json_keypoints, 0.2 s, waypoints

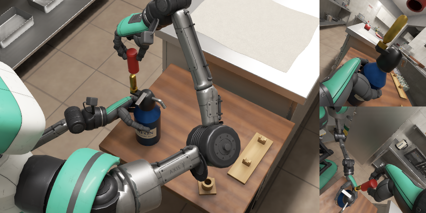R 460 -144 343, 1 -1 -100, 8 100 -1, 19, tips 14 31 123, 24 65 125, 6 65 125, -10 43 56, -22 42 51. L 447 -191 101, -1 -95 -31, -100 1 0, 68, tips 15 -7 124, 21 -88 125, 5 -90 125, -12 -91 121, -27 -90 109. Camera -235 -449 1135, 57 19 -80, 31 -95 0
{"right": {"points": [458.9, -142.1, 462.7, 458.7, -163.2, 343.0, 461.8, -123.9, 342.5], "thumb": [14.4, 30.5, 123.4], "index": [23.8, 64.7, 124.7], "middle": [6.3, 65.1, 125.0], "ring": [-10.3, 43.1, 56.1], "little": [-21.7, 42.1, 51.2]}, "left": {"points": [448.2, -77.1, 137.9, 403.6, -190.8, 100.5, 491.1, -191.5, 100.6], "thumb": [15.5, -6.6, 123.9], "index": [21.3, -88.2, 125.1], "middle": [4.5, -90.3, 125.0], "ring": [-12.2, -91.4, 121.2], "little": [-27.0, -89.8, 108.6]}}

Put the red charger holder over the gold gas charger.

{"right": {"points": [458.0, -139.0, 460.4, 457.5, -152.0, 340.5, 458.7, -128.2, 340.3], "thumb": [19.4, 66.7, 106.4], "index": [21.3, 45.6, 117.7], "middle": [5.3, 46.3, 116.2], "ring": [-10.7, 42.8, 55.5], "little": [-21.1, 41.2, 52.0]}, "left": {"points": [448.5, -77.4, 136.7, 410.8, -191.1, 99.7, 483.7, -191.7, 99.0], "thumb": [18.0, -54.7, 111.9], "index": [20.1, -62.1, 122.4], "middle": [4.8, -75.3, 123.0], "ring": [-11.7, -83.3, 121.3], "little": [-27.3, -86.7, 109.5]}}
